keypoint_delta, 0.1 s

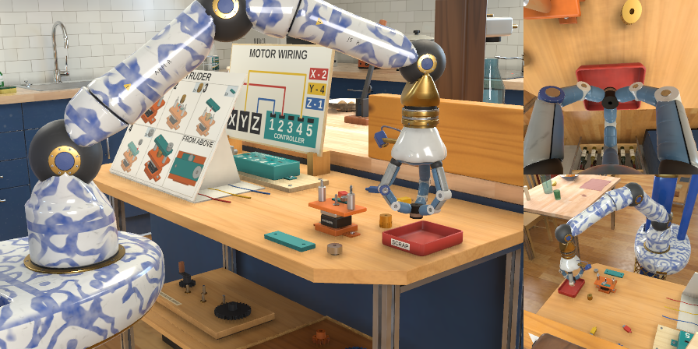R 254 322 1112, -1 100 0, 100 1 8, 17, tips 0 -18 132, 14 8 132, -14 7 132. Base. Camera 375, -1 22 98, 100 3 0

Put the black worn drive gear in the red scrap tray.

R499500500514501501486501499t500503498i494497496m505498497 B500500500
